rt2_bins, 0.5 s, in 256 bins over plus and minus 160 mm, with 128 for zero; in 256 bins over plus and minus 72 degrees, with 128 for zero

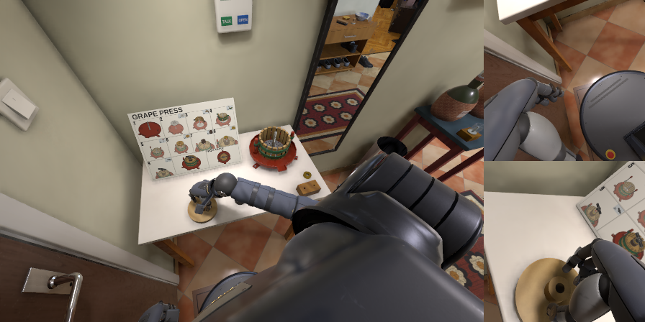R 454 -120 43, -4 15 -99, 96 29 0, 32, tips 15 14 124, 15 79 125, 6 43 74, -10 40 66, -21 39 59. L 180 130 58, -48 -8 -87, -87 13 47, 96, tips 15 12 123, 21 -106 124, 4 -106 125, -13 -107 122, -28 -104 102. Base. Head -39 53. Camera 107 -48 743, 47 -38 -80, -63 -78 0

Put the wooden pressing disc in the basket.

0 127 127 123 128 128 128 199 128 133 128 128 122 128 128 128 128 128 128 128 128 128 128 127 126 129 128 128 128 0 128 128 128 128 128 128 128 128 128 128 128 128 128 128 128 128 128 128 128 128
